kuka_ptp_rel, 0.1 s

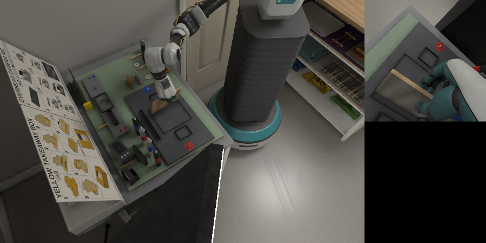R joints 29 55 78 64 -98 -40, 425 -560 961, -29 -17 -94, 79 52 -33, 15, tips 15 31 125, 24 61 125, 6 61 125, -10 43 56, -22 42 51. Torso joints 367. Base. Camera 1174 -509 1948, -53 1 -85, 4 100 -1

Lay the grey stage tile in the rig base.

GRIP(60.3)
SET_thumb({thumb_x 0.0, thumb_y -4.2, thumb_z -0.3})
SET_index({index_x 0.1, index_y 5.1, index_z 0.1})
SET_middle({middle_x 0.0, middle_y 4.7, middle_z 0.1})
SET_little({little_x 0.0, little_y -0.1, little_z 1.6})
